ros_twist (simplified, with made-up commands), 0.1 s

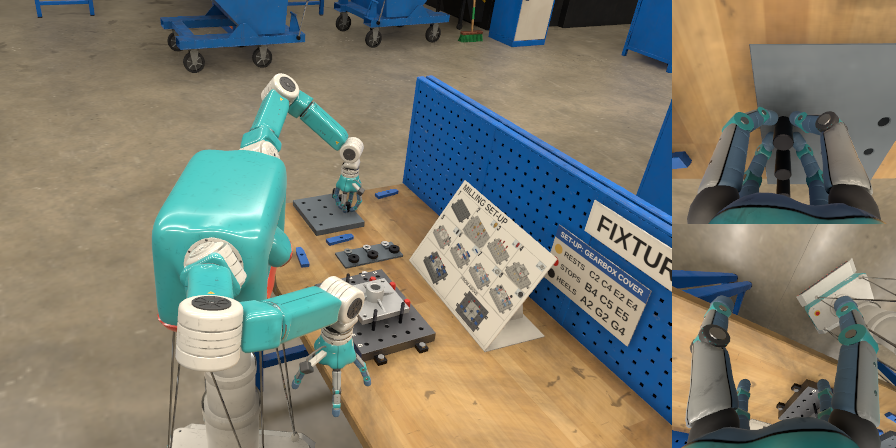R 289 -357 166, -1 0 -100, -17 98 0, 126, tips 0 -73 123, 72 0 123, 0 72 123, -72 0 123. L 292 567 38, 0 0 -100, -30 -95 0, 23, tips 0 18 124, 18 0 124, 0 -18 124, -19 0 124. Base. Camera 287 -1224 1079, -1 85 -53, 100 5 6

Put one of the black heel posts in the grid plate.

right_twist: {linear: {x: 0.000, y: 0.000, z: 0.000}, angular: {x: 0.00, y: 0.00, z: 0.00}}
right_gripper: {position: 0.126}
right_thumb: {thumb_x: 0.000, thumb_y: 0.000, thumb_z: 0.000}
right_index: {index_x: 0.000, index_y: 0.000, index_z: 0.000}
right_middle: {middle_x: 0.000, middle_y: 0.000, middle_z: 0.000}
right_ring: {ring_x: 0.000, ring_y: 0.000, ring_z: 0.000}
left_twist: {linear: {x: 0.000, y: 0.000, z: 0.000}, angular: {x: 0.00, y: 0.00, z: 0.00}}
left_gripper: {position: 0.012}
left_thumb: {thumb_x: 0.000, thumb_y: -0.019, thumb_z: 0.002}
left_index: {index_x: -0.023, index_y: 0.000, index_z: 0.003}
left_middle: {middle_x: 0.000, middle_y: 0.021, middle_z: 0.006}
left_ring: {ring_x: 0.028, ring_y: 0.000, ring_z: 0.003}
cmd_vel: {linear: {x: 0.000, y: 0.000}, angular: {z: 0.00}}
